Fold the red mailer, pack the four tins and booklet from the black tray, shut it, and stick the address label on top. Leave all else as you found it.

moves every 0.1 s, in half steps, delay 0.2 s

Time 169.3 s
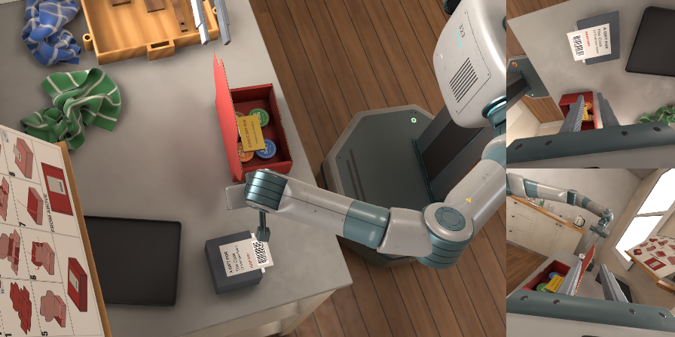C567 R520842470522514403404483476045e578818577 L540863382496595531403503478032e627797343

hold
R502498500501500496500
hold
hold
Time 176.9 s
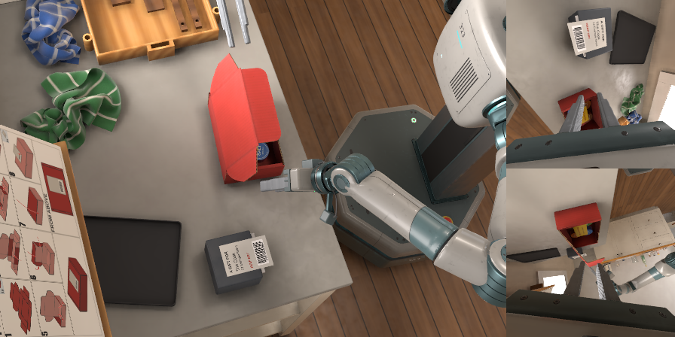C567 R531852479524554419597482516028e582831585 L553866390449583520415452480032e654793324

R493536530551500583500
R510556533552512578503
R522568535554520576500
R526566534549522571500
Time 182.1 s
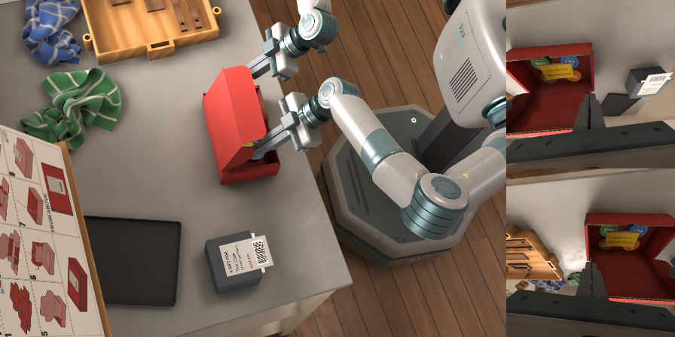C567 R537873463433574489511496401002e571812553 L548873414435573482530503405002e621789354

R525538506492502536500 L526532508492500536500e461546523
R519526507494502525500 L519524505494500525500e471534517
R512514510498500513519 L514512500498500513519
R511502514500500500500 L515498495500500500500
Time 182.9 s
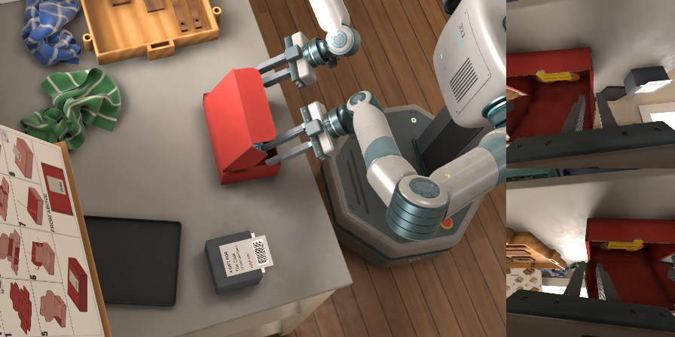C567 R544877467423562486513494401028e570819554 L555876414424562480528504404027e617795355

R512452536529446481500e545438610 L530454474485552470500
R493460544533428482500e561440631 L518460462479568471500e621452412
R485464543534420486500e567450630 L511466458477576472500e621452424
R483468542530422487500e566452610 L507470458477574474503e607446449
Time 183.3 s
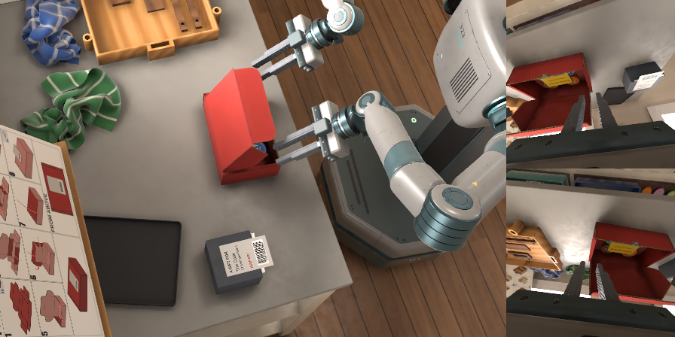C567 R545870472435573477540507408028e576809568 L560869410431572493502493400027e632786344

R484470539529426489500e555462586 L503474461480570477500e590452466
R484472535527432489500e545472561 L502476463482566481500e569464478
R487474531525436490503e532482541 L496478466483566485500e552496471
R488474522523442490500 L491482471486566490500e531540456
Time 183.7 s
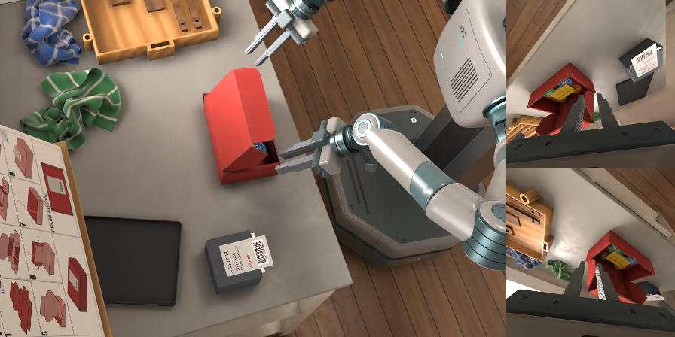C567 R543866478450580467570515430028e586802584 L560866404441580508467484407030e648778337

R490474514521446490500 L485486474486568492500e514580441
R489472506521450490500 L477494475489572496500e499608437
R489472496518454489500 L470498479492578499500e484628444
R490470490518456489508 L462504482494582503497e474636454
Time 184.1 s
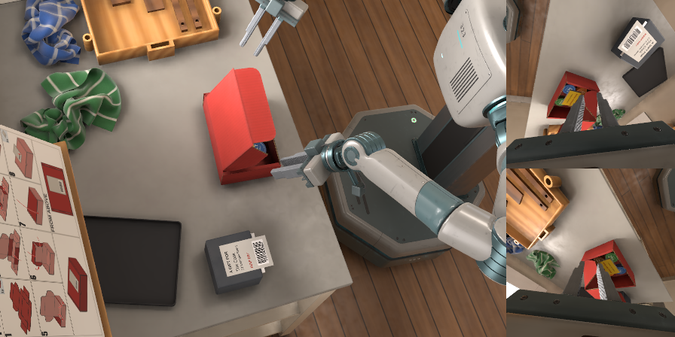C567 R540862481468588465590517460031e589800586 L557864399452585524431480430030e652787329

R493470483518458487500 L456506483497586507500e458640471
R493468481518458487500 L454508482499588508500e443636490
R494466479518456485507 L452508482499594508500e430636508
R492464479518454485500 L450508480500598510500e407626534
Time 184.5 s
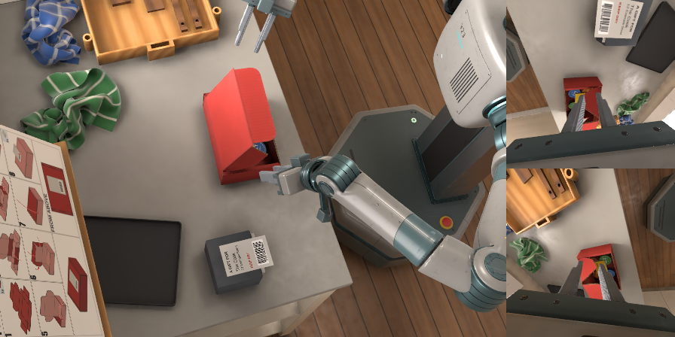C567 R539858479481592467597514481039e585797579 L551865396464585539409478464027e646808323

R492464477518454485506 L448512481500600510496e391602560
R490464475520454484500 L444518483499598508500
R490466467522458484507 L440524494499588508497
R491470451526468485500 L429534512499570506500
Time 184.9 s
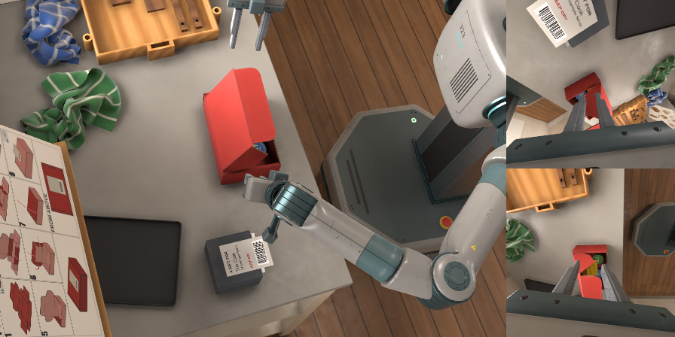C567 R537852475497596474600506508052e581796567 L542867392486583553405474516023e631825330

R494478432528478487507 L420546528499548504494
R496484416531488489500 L411560546
R496492407531494489509 L409568558496512503500
R500498405529498489500 L413572572
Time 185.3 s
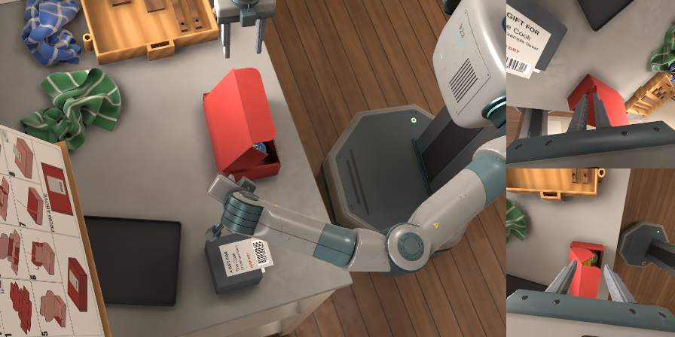C567 R535848465508599488597495523066e576792544 L529873395502582557416471545014e613829349

R502506406523498490507 L428570586496500503486
R507518413515498491500 L447568603
R510528417509500492500 L465566616
R513534421505500493500 L479564625
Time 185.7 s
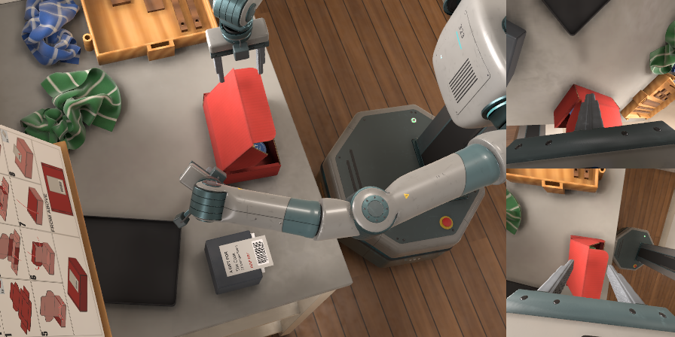C567 R535849450515599502596485523082e576794516 L517885408503582557417471547000e601834369

R512532431503500495504 L487556614
R510522454 L495538578
L499516539
hold
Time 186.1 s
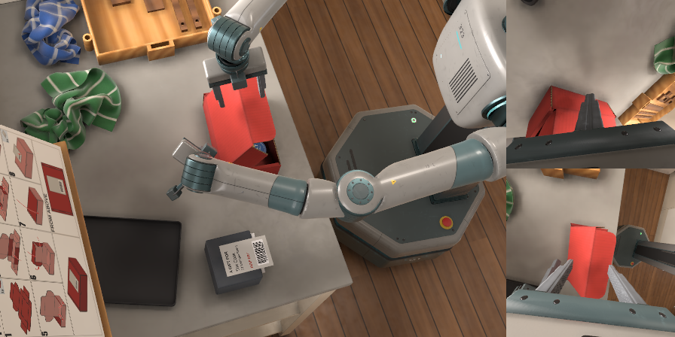C567 R536854438519598505595480523086e577799501 L514895426503583555417471547000e597839378

hold
hold
hold
hold
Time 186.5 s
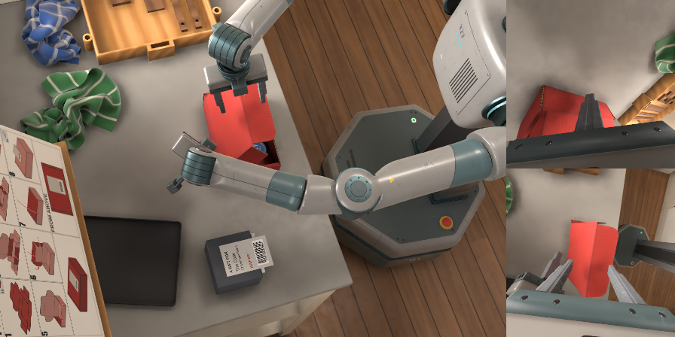C567 R536854437519598505595481523086e577799500 L513896427502583555416471547000e597839378

hold
R503498506
hold
hold
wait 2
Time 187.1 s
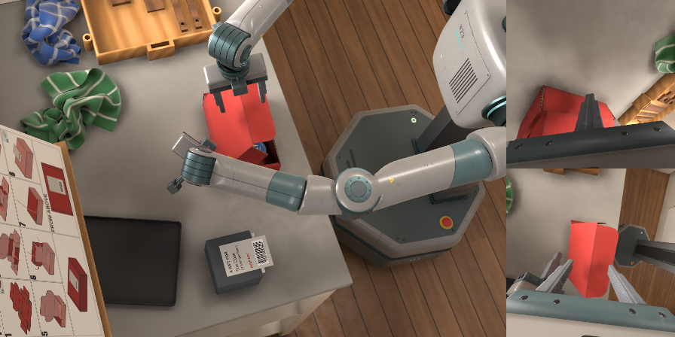C567 R536854438519598505595481523086e577799501 L513896427502583555416471547000e597839378

R507508505 L510502512
R509518505500500498489 L518506523
R511526506 L524510532
R513532506500502498487 L524510532
R530546511e486510535 L518506523
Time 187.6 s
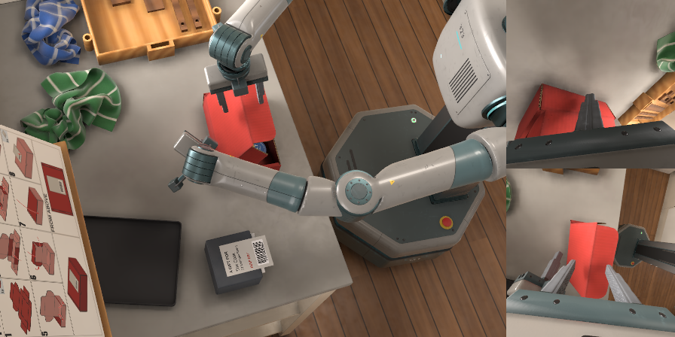C567 R537857438519598505595480523075e577800502 L515897430502583555417471547000e598840376

R549564514500500502503
R553570515499500504500
R547566512497500509504
R534558510494500521500
